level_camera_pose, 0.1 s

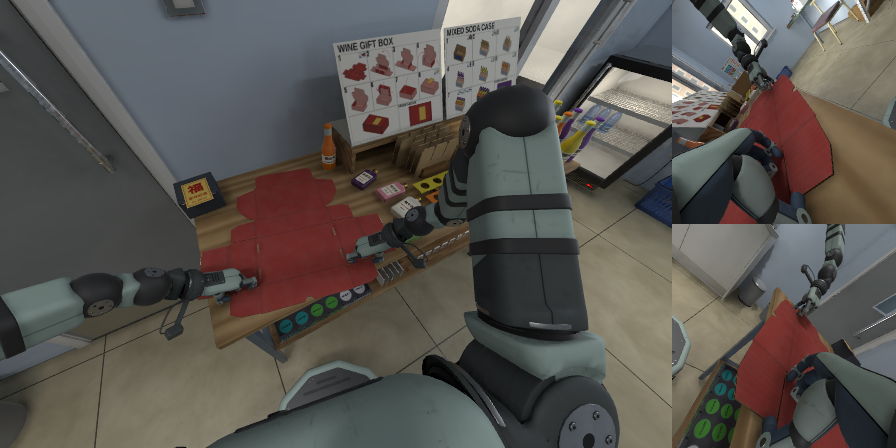R 77 566 307, -13 99 0, -99 -13 -8, 32, tips 12 7 91, 13 67 91, 5 37 62, -9 34 55. L -243 566 216, 10 99 7, -87 13 -47, 32, tips 12 -8 91, 13 -67 91, 5 -37 63, -8 -33 55. Base. Camera 1368, 0 79 62, 100 0 0
R519641327487599500401487492032t500500500i500500500m500500500r500500500 L439641304510599507413513453032t500500500i500500500m500500500r500500500 B500500500

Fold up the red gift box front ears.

R517640327484599499402484493018t503507498 L440640305514599509413517453017t504492498i500501500m500500501
